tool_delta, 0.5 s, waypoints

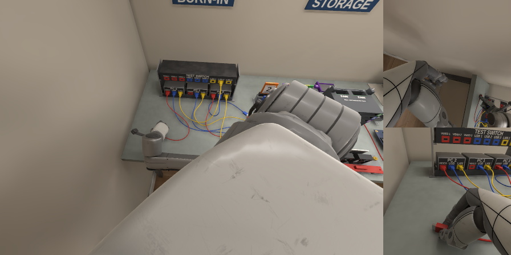R -195 737 424, -42 87 27, 53 0 85, 0, tips 17 41 134, 18 61 135, 7 47 75, -11 43 66. L -268 700 -127, 40 -15 90, 56 -74 -38, 104, tips 9 10 133, 25 -112 135, 6 -113 135, -11 -113 131. Base. Head -47 59. Camera 751, 0 85 52, 100 0 0

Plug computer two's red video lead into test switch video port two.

R511501481500500500501t505536482i506465480m500500494r500501495 L500500501m500500500 B500501500
